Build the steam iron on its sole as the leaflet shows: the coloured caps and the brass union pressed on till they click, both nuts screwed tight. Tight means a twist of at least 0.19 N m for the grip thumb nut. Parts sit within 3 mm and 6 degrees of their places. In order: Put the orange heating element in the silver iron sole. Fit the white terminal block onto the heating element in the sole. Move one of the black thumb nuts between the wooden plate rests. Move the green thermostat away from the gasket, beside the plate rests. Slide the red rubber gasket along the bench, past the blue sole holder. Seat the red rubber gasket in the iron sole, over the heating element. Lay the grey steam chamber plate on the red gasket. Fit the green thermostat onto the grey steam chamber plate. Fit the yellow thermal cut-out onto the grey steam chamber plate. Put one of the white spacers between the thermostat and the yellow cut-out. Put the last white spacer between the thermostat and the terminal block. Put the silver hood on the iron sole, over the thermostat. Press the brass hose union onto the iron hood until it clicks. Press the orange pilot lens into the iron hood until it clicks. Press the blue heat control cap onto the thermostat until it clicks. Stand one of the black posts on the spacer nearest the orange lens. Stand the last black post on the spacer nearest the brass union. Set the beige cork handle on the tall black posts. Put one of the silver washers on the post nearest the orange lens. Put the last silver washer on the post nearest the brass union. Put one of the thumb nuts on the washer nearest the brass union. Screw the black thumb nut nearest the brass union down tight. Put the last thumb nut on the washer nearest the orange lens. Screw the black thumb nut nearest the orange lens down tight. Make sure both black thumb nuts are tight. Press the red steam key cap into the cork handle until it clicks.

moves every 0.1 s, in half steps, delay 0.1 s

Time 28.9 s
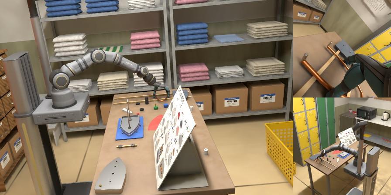C521 R513675715503600500600497502081t513490603i518589604m503586605e420591689

Ri500494502
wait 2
R501488498
R500474497
R492454488
R482438472
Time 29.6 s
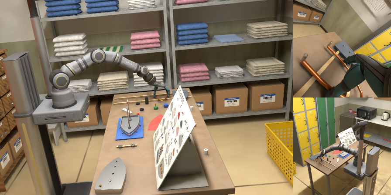C521 R513674715503600500600497502081t513489603i518589604m503585605e420591688

R463430445
R445432419
R434434402
R429438392
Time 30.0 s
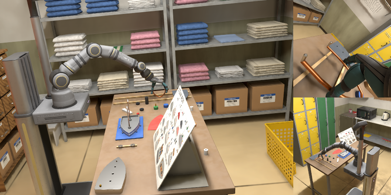C521 R509664708504600501600496502081t513489603i518589604m503585605e416579685

R426438390
R426440390
R425438391
R425440391
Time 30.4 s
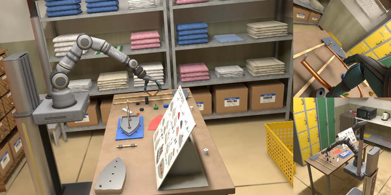C521 R499655693504600501600496502081t513489603i518589604m503585605e406564675

R426440390499502502500
R427440388
R431444386
R434448383
